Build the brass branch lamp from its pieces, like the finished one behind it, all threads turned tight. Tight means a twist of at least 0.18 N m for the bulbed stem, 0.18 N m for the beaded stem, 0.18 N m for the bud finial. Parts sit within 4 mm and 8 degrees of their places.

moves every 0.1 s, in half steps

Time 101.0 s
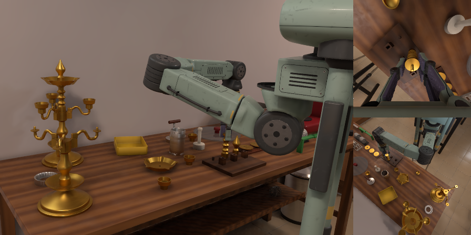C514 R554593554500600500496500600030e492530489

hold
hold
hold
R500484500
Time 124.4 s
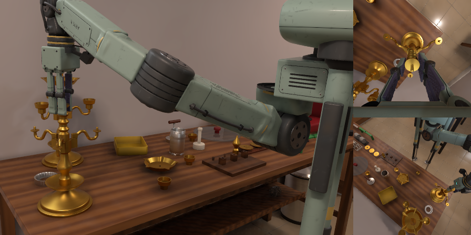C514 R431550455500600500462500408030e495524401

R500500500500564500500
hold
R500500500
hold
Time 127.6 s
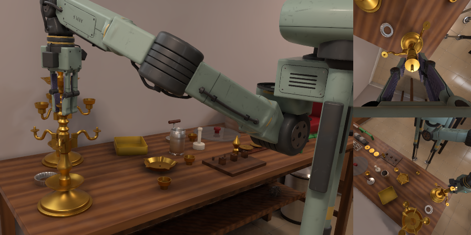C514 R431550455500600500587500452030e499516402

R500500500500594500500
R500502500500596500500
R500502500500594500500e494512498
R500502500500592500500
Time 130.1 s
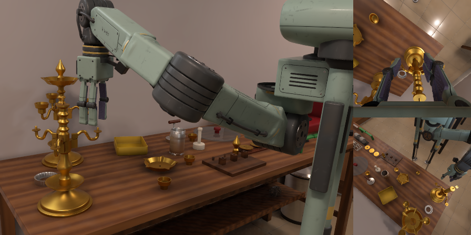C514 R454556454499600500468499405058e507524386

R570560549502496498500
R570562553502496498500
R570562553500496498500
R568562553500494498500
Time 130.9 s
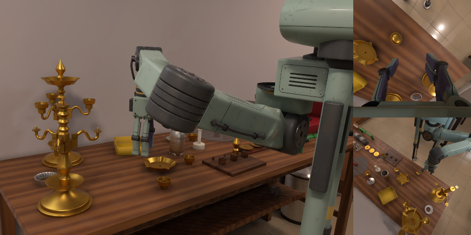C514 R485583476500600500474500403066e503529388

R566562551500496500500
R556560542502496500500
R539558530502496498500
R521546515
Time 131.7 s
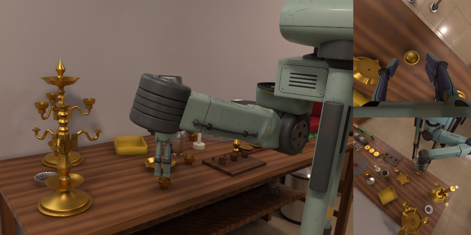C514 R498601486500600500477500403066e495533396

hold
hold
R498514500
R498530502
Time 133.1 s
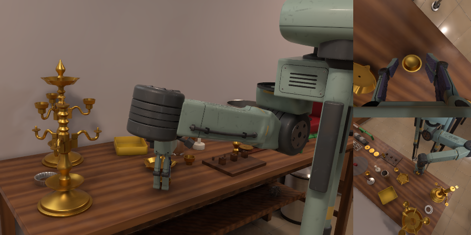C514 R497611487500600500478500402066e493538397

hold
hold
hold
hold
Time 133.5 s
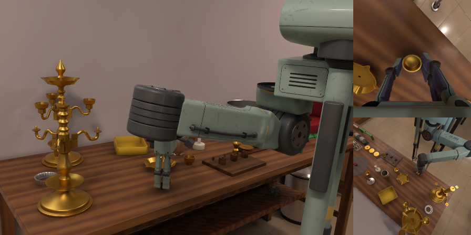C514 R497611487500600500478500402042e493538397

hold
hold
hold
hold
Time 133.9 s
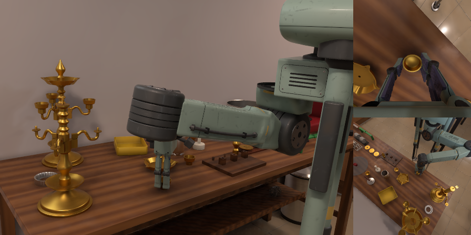C514 R497611487500600500478500402040e493538397

hold
R498486500
R498462500
R490440490500496500500
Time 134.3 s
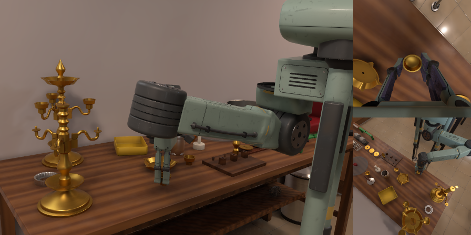C514 R497606486500600500478500402040e493536397

R475426477500488500500
R456426462500480500500
R442434451500476500500
R433442443500472500500
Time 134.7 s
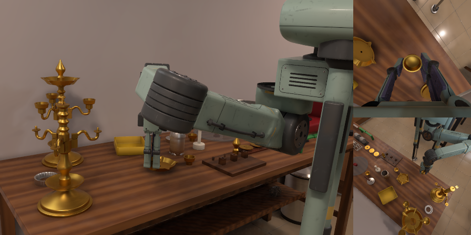C514 R487591478500600501493501400040e501530389

R429444439498470500500
R429444439498470500500
R431444441500470500500
R431446439500470500500e529474485
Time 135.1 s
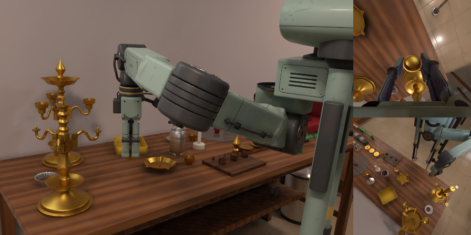C514 R471578465501600501516501401040e508527383

R433446441498470500500e524470493
R431444441498470502500
R429444441498470502500
R431446441500470500500
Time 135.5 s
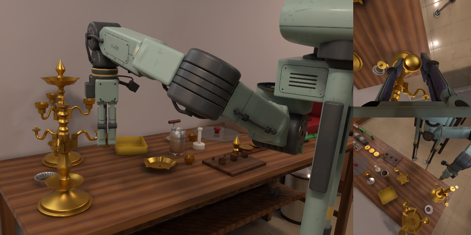C514 R457566452501600500538500407040e512522382

R431446441500470500500
R431444439498470502500e493488514
R431444441498470502500e487488519
R431446443498472502500
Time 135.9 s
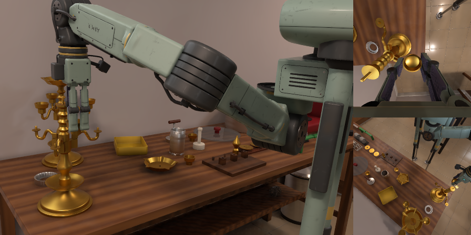C514 R442554438501600501558500419040e511519385

R438452447498474502500e477490527
R448466456498476502500e479500523
R463492470498480500500e489494517
R477510483498486500500e500494506
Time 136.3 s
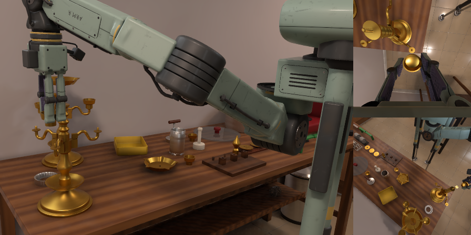C514 R432549430501600500571500429040e507517390

R490520492500492502500e502500496
R498518498500496502500
R500510500
R500502500
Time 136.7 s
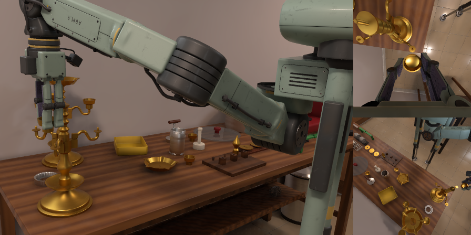C514 R431552429500600500573500431040e507517389

hold
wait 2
R506516508
R513532513
R513538513
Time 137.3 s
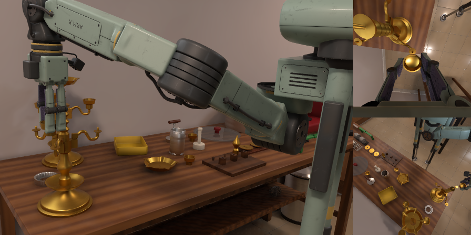C514 R432555431500600500573500431040e508519388

R510536510
R506530506
R502522502
R500512500
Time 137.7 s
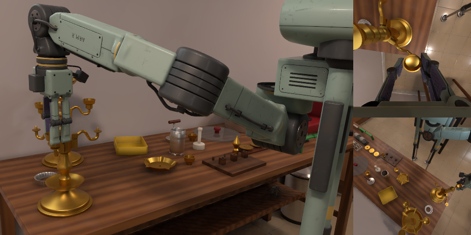C514 R434562432500600500573500431040e508521386

hold
hold
R500500500500500500514
hold
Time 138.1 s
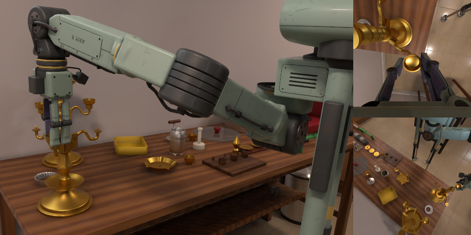C514 R434562432500600500573500431042e508522385

hold
hold
hold
hold
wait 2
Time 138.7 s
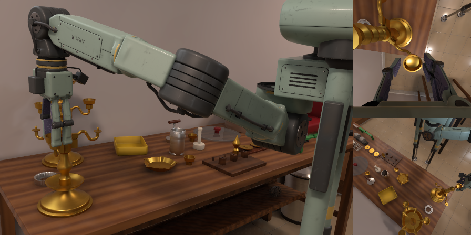C514 R434562432500600500573500431055e508522385

R500478500
R502456502500500500511
R515460511
R531476523
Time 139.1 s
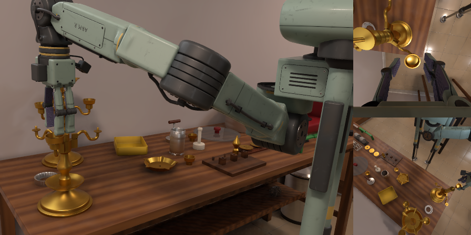C514 R436555434500600500572500431061e509519387

R556490540e515498487
R577496555e517504483
R587500560500498498500e513508483
R591500564
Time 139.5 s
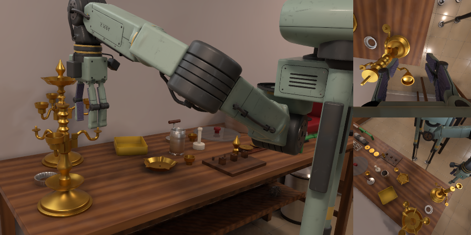C514 R452554446499600500573500432066e513519383

R589504564
R589508568e500502500
R583512572e486508507
R580518576e477508515
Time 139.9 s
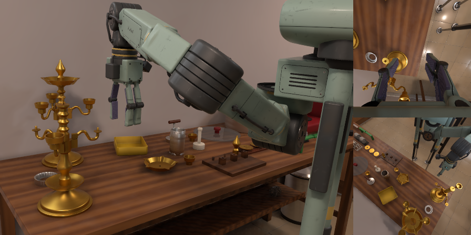C514 R471556461499600500573500432066e513519383

R574522579e475500523
R572528581
R566532583
R560538583e454502550
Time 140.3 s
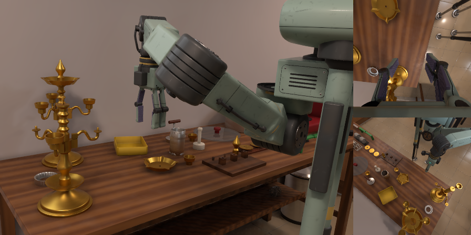C514 R486562478500600499573500432066e507517390

R554544588e439518561
R548548586e441518567
R544552588e435530579
R540556590e440530587
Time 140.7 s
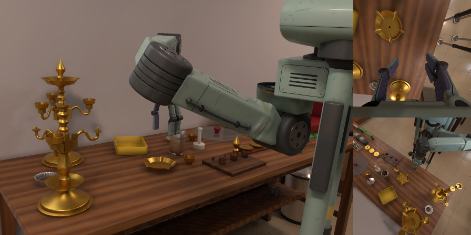C514 R497573497500600499573500432066e494521405

R536558588e454514588
R536556586e464504590
R538556586e460526596
R538556586502498500500e460546600
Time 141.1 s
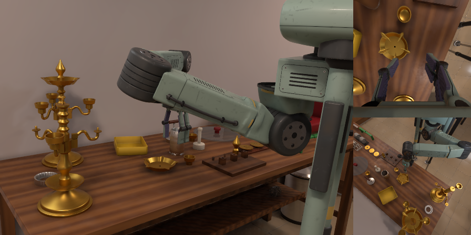C514 R505586516500600499573499432066e484524425

R542556588e471538603
R546554584e485522603
R547548576e494516598
R547544568
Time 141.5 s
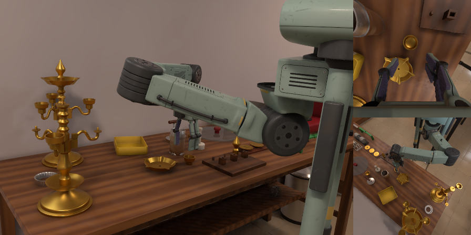C514 R515597533500600499574499432066e480531448

R536532550
R521518531
R509508514
R502502504
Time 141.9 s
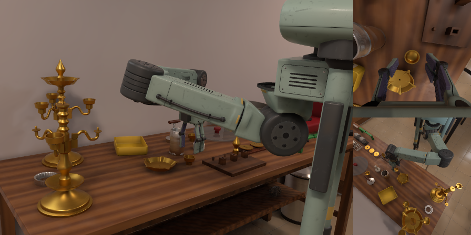C514 R519601539500600500574500432066e480532458

hold
hold
hold
R500516500
R500530500
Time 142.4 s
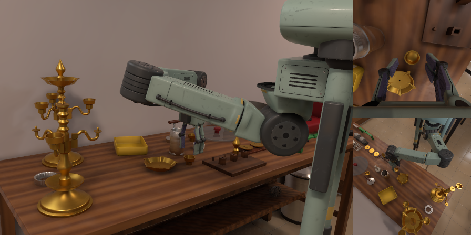C514 R519603539500600500574500432066e480533458

R498540500
R498540500
R498532498
R500520500500500502500
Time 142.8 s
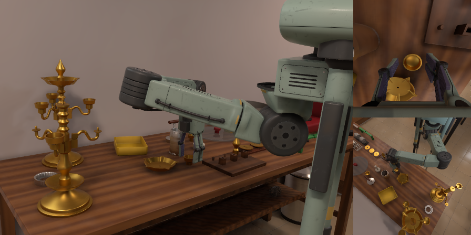C514 R519610539500600500574500432066e480537458

R500510500
hold
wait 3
R500500500500500500460
hold
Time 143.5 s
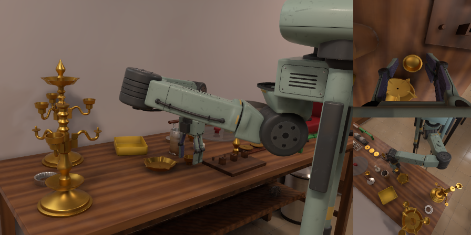C514 R519611539500600500574500432065e480537459

hold
hold
hold
hold
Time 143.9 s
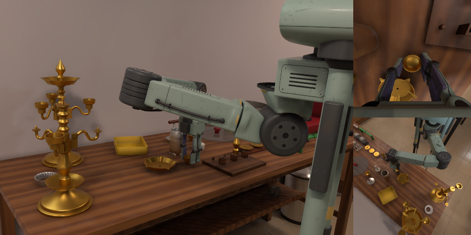C514 R519611539500600500574500432041e480537459

hold
hold
hold
hold
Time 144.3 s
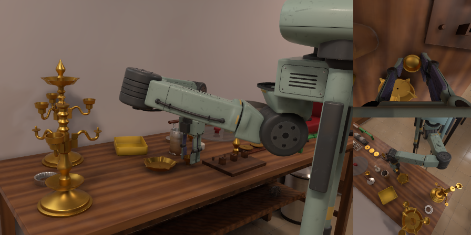C514 R519611539500600500574500432040e480537459

R498486500
R498460498
R489436488500490500500
R475426471500476500500
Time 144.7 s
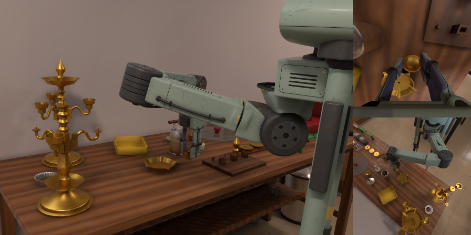C514 R518603538499600500576501435040e480533456

R458428454500462498500
R443436439500450498500
R435444431498444500500
R435446429498442500500e512490413
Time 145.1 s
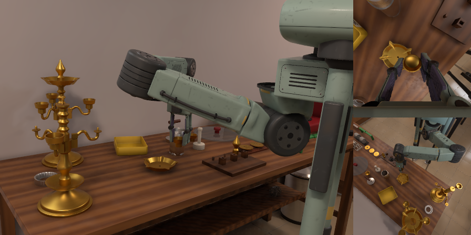C514 R506589526500600501594500465040e482525438

R433446429498440500500e510508415
R433446427498440500500e518496419
R433446427498440500500e529478423
R433444429498440500500e533472428
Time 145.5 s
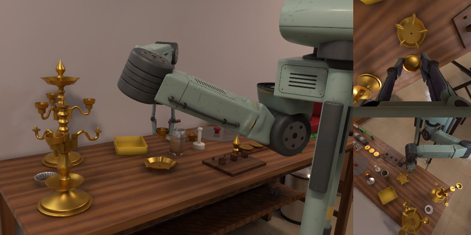C514 R492577510500600500600500509040e487524419

R435446431498442500500
R435448431498442500500
R435446429500442502500
R433446427500442502500
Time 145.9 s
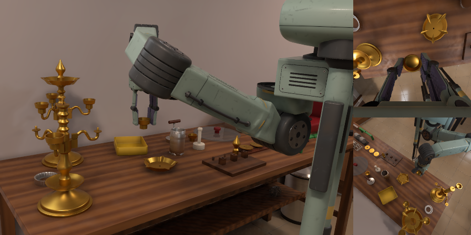C514 R477565494500600500586500552040e495518406

R433446429498442500500
R433446431498442500500e523488475
R435446433500444500500e513502479
R437448433500444500500e515496483
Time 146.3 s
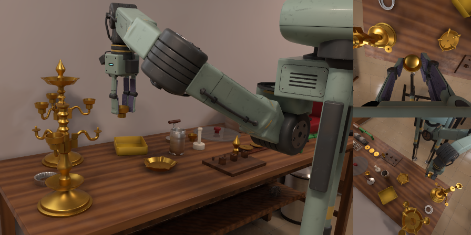C514 R463553479500600501556499583040e500515400

R447464442498450500500
R464486460498460502500
R477508475498472502500
R489520488498482500500
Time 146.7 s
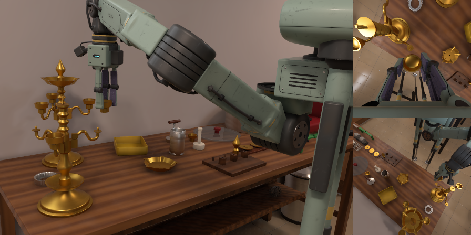C514 R454549469500600500527500596040e503513398

R496520498500490500500
hold
R500502500
hold
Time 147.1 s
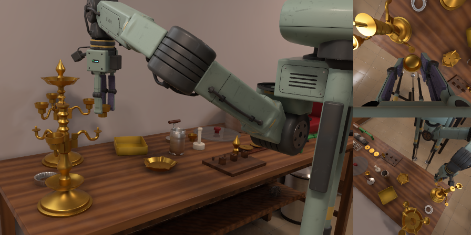C514 R454552469500600500523500597040e503514397

hold
hold
R492516502
R482532503
R482540505
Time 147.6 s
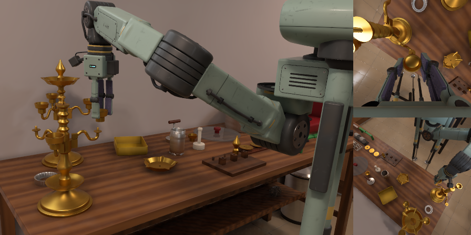C514 R451556469500600500523500597040e502515397

R488536503
R494528500
R498522500
R500514500
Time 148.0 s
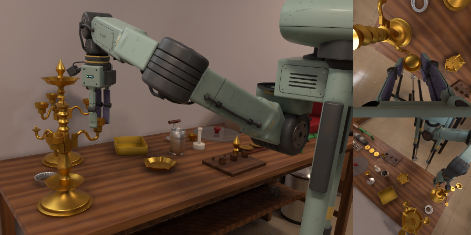C514 R450562470500600500523500597040e501518397

hold
hold
R500500500500500500515
hold
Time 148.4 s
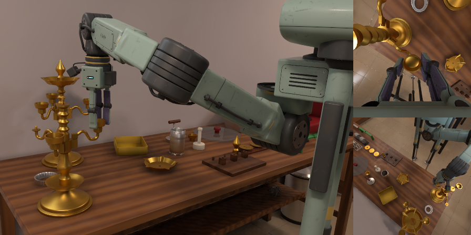C514 R450562470500600500523500597044e501518397

hold
hold
hold
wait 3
R500474500
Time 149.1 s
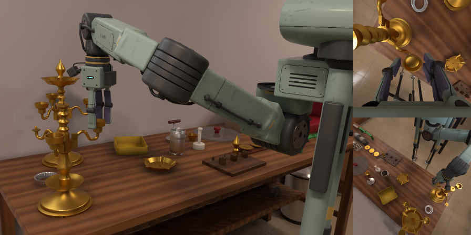C514 R450562470500600500523500597055e501518397

R502450502500502500511
R509444514500506500500
R513452527500512500500
R524476547500524500500
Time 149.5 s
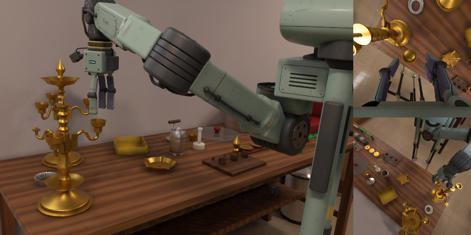C514 R452551472500600500527500596066e501514400

R535496566500534500500
R544510582500540500500
R548518590500544500500
R550520592500546500500
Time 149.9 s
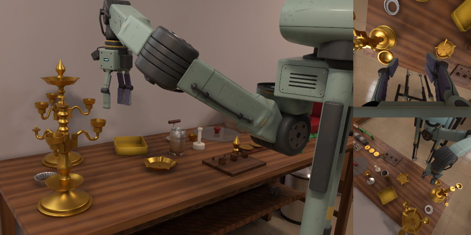C514 R461552489500600500554500584066e496514409

R550520594500546500500
R550520594500544500500
R550522594500546500500
R550520592502546500500
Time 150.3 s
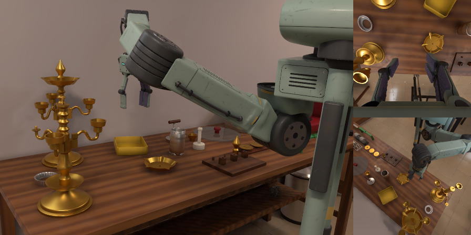C514 R472557510500600499579501561066e489516423

R550520594502546498500
R550520594500546500500
R550520592500546500500
R550518592502546500500
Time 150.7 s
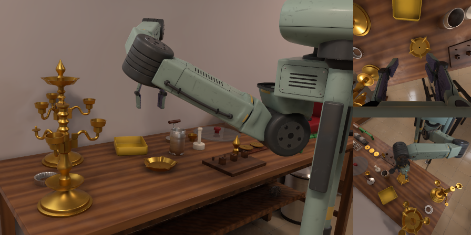C514 R483561530500600499596500529066e485518442

R548520592502546500500
R548520592502544500500
R550520594502546500500
R550520592502544500500
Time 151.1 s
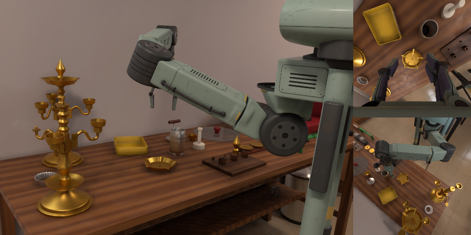C514 R494566550500600499600500495066e485521462

R550520594502546500500
R550520592502546500500
R548520592500544500500
R550520594502546500500
